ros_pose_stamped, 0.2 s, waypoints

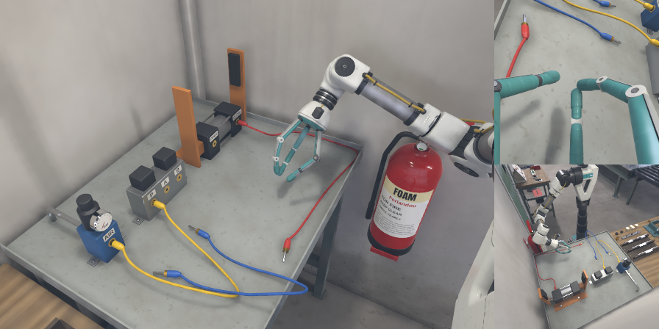R 467 -345 104, 22 71 -67, 96 -28 1, 17, tips 0 -31 200, 6 3 200, -6 3 199. Base. Camera 162 332 763, 39 -65 -65, -87 -50 -2
pose: {position: {x: 0.4673, y: -0.3453, z: 0.1044}, orientation: {x: -0.732, y: -0.549, z: -0.326, w: 0.238}}
gripper: {position: 0.0172}
thumb: {thumb_x: 0.0000, thumb_y: -0.0313, thumb_z: 0.1998}
index: {index_x: 0.0061, index_y: 0.0035, index_z: 0.1999}
middle: {middle_x: -0.0058, middle_y: 0.0032, middle_z: 0.1993}
base: {forward: 0.0000, left: 0.0000, turn_left: 0.000}

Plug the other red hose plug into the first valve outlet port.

pose: {position: {x: 0.4270, y: -0.2975, z: 0.1016}, orientation: {x: -0.630, y: -0.666, z: -0.301, w: 0.265}}
gripper: {position: 0.0164}
index: {index_x: 0.0055, index_y: 0.0035, index_z: 0.1996}
middle: {middle_x: -0.0054, middle_y: 0.0032, middle_z: 0.1991}
base: {forward: 0.0001, left: -0.0001, turn_left: 0.000}
